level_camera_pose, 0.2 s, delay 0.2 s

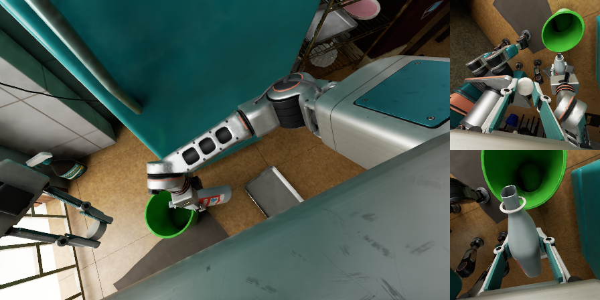R -93 697 78, 20 97 -13, -30 18 94, 50. L -258 403 -13, 51 80 -31, 22 23 95, 33. Camera 1061, 0 93 36, 100 0 0
R477674269520597487470518594050 L435601247551580469522523595033

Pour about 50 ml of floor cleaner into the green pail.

R477675269526596489472518594041 L435601247551580469522523595024
